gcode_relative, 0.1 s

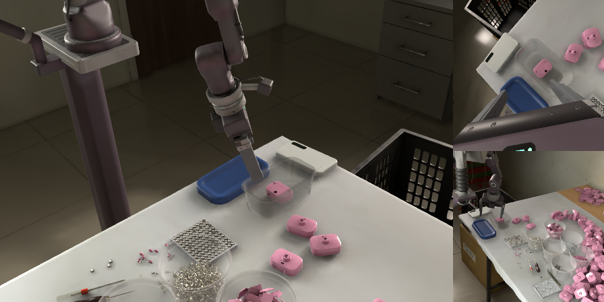R 496 132 91, 7 29 -95, 84 -54 -11, 106. Camera 1175 -455 710, -66 51 -56, 64 77 -6

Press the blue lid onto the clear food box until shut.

G91 G1 X-6.2 Y-2.0 Z-0.7 A0.6 B-1.0 C3.8 S105.9
